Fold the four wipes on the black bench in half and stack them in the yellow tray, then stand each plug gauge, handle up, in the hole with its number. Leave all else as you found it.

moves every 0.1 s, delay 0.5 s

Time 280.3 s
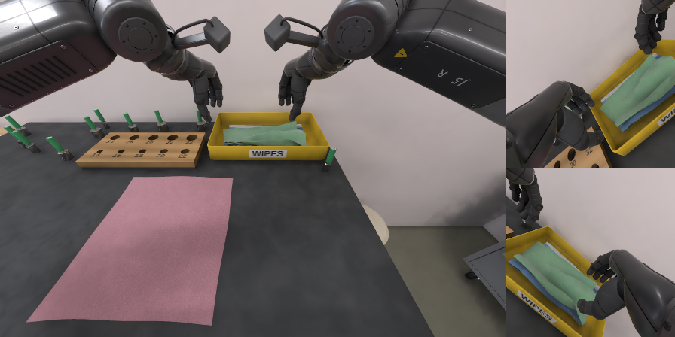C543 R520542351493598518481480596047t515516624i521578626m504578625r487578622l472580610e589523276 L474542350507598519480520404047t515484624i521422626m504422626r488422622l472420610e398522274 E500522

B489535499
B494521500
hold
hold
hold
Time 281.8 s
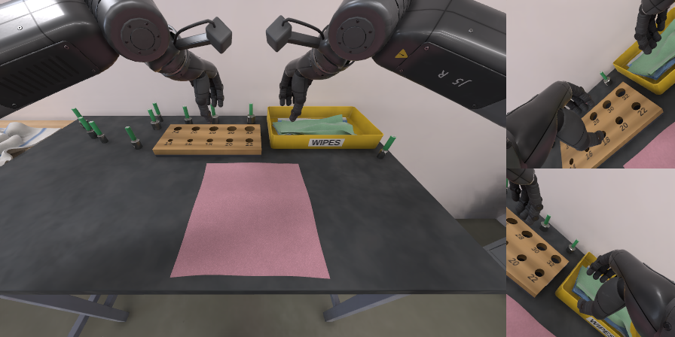C543 R521542351493598518481481596047t515516624i521578626m504578625r487578622l472580610e593523277 L475542350507598518480520404047t515484624i521422626m504422626r488422622l472420610e403522276 E500522

R500507469497501498500t500493500l499507497 L500508470497498502500l500493497
R500508469497501498500 L500507470497499502500l499494497e493498494
R500508469497502499500 L501508470497499501500l498494498e494497494
R501508469497501498500 L500507470496498502500e494496494
R500507470497501498500 L500508470496498502500
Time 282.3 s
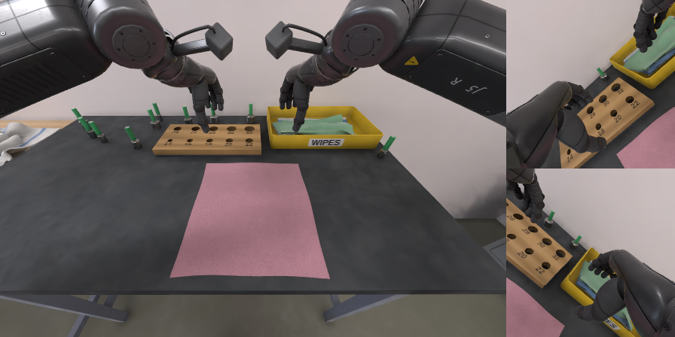C543 R521545342494599516482483597080t515499624i521595626m504595626r487595622l473594607e597523275 L475545342506599516481517403080t515500625i521405626m504406626r488405622l473410609e399521274 E500522

R500510472496501499500 L501510472
R500514474496500499500 L501514474497500501500l500498499
R500516477496500499500 L500516477496500500500
R500516477497500499500 L500515477496500500500
R500516476497500500500 L500515476497500501500
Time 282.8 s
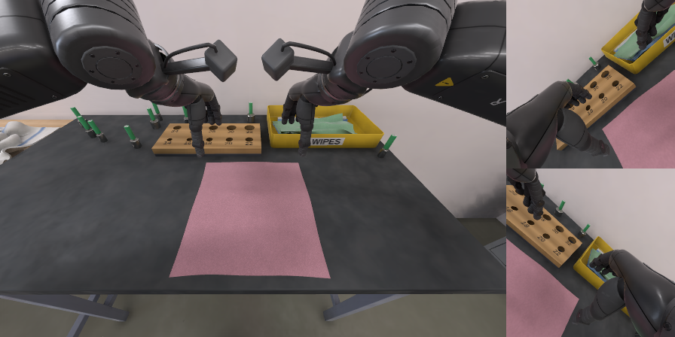C543 R521549328498599512484488598089t515495624i521599626m504599626r487599622l472599605e600522272 L475548327502599511484511402088t515505625i521402626m504402626r488401622l472403606e396519270 E500522

R500515476497500500500 L500515476497500501500
R500515476497500500500 L500516477497500501500e495501497
R500515477497500499500e504501498 L500515478497500500500
R500513480497500499500 L500512481
R500508486 L501508485498500500500
